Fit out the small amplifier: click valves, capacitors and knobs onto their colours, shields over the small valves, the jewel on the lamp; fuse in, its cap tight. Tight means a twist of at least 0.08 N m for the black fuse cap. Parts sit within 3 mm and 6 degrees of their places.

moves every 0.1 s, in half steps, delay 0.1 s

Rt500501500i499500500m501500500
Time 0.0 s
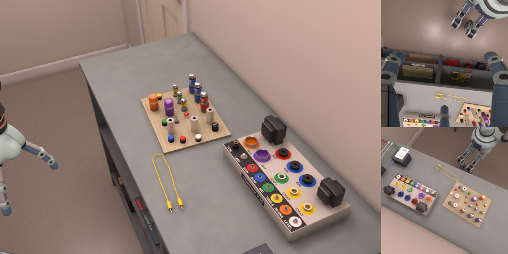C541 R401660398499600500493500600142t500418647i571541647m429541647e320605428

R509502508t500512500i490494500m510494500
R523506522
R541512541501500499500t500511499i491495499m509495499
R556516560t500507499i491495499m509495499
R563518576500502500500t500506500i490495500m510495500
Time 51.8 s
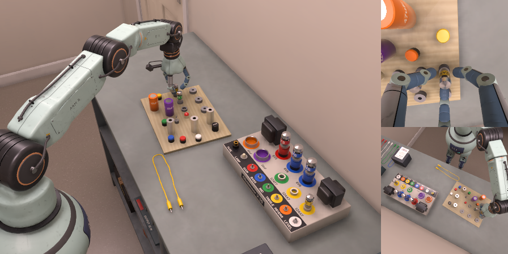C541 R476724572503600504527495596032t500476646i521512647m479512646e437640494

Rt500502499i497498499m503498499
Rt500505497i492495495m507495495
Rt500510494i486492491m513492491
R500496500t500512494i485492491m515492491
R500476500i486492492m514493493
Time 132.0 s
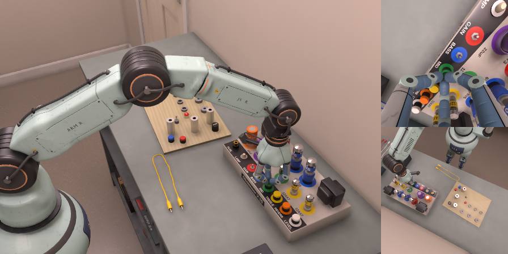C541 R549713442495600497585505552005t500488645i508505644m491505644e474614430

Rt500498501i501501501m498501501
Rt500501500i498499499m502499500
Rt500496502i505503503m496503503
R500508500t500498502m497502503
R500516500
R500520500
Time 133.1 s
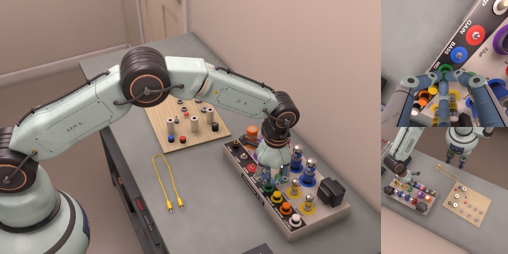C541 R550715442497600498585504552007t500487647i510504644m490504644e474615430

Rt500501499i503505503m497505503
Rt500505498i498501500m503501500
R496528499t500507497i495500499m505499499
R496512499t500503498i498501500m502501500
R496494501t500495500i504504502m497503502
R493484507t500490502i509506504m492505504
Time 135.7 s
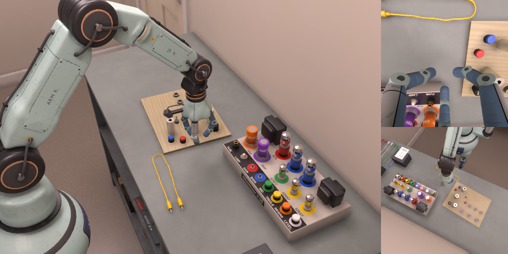C541 R497709487500600498513502599036t500474646i522513647m478513647e445589448

R445504547501474501500
R445506547503476500500
R445508547503478500500
R448510544501482501500
R451512541501484501500
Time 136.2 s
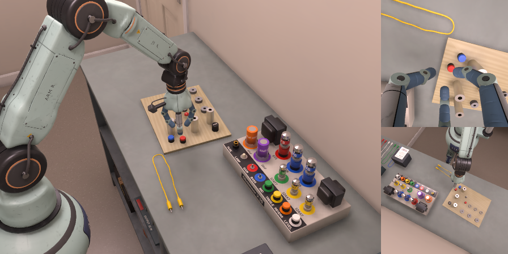C541 R482710499500600500490500599036t500474646i522513647m478513647e438587454

R463516531
R476518519
R489512509500500500500
hold
hold
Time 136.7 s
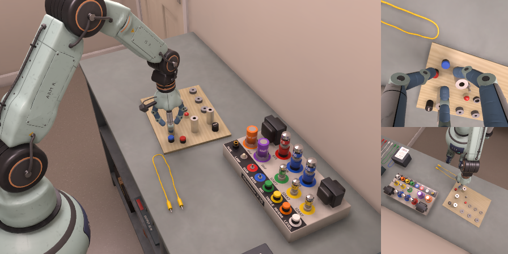C541 R475714505500600500484500599036t500474646i522513647m478513647e436589458

hold
R501518501
R500540503
R497558503
R497562503
R499552501
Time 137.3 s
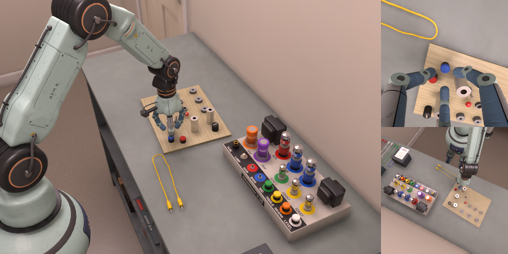C541 R475721506500600500484500599036t500474646i522513647m478513647e439592461

R500536500
R500518500
hold
hold
Rt500505500i495497500m505497500
Rt500511500i489494500m511494500
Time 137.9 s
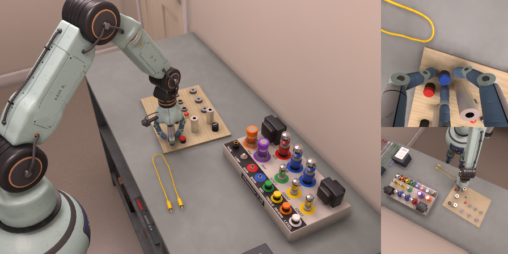C541 R475729506500600500484500599036t500474646i522513647m478513647e441597465

Rt500511500m510494500
Rt500502499i496498498m504497498
Rt500505497i492496495m508495495
Rt500509495i488493492m513493492
R501496499t500510495i488493493m513493493
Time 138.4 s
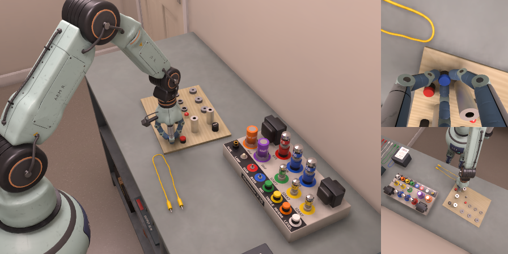C541 R475729506500600500484500599018t500482646i515508646m485508646e441597465

R504478496t500509496i488493494
R513458490
R535444473500502500500
R558440456500506500500
R575450442499508501500
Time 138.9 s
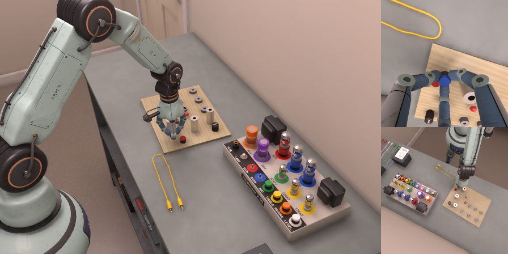C541 R478721503500600500485500599016t500484645i514508645m486508646e440593460

R582466437499510501500
R587476434500512500500
R586484433499512499500
R587490432499512499500
R587494434500512500500
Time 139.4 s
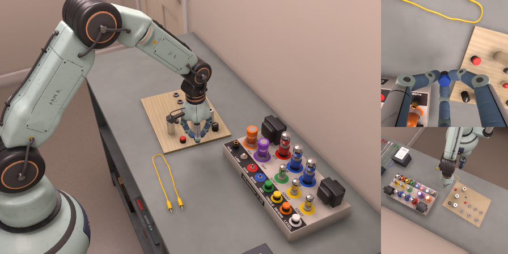C541 R500712486500600500494500600016t500484645i514508645m486508646e447591449

R587496434500512500500
R589498433499512499500
R587500432499512499500
R589500433499512499500
R589500433500510497500
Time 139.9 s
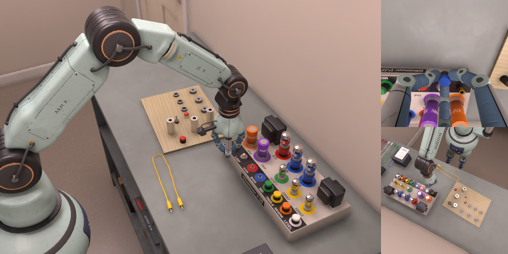C541 R526711466499600500507500600016t500484645i514508645m486508646e461600439

R583502436500506497500
R570508446500504500500
R549514462
R525510480
R508502494
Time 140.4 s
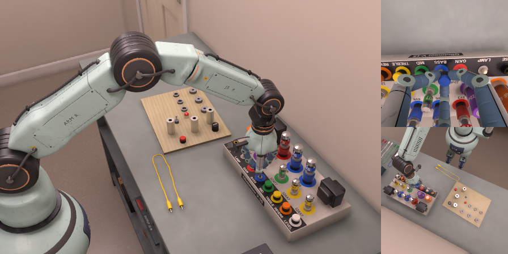C541 R544713453499600500512500599016t500484645i514508645m486508646e470609434

hold
R500500500499500499500
hold
hold
R500508503497500497500
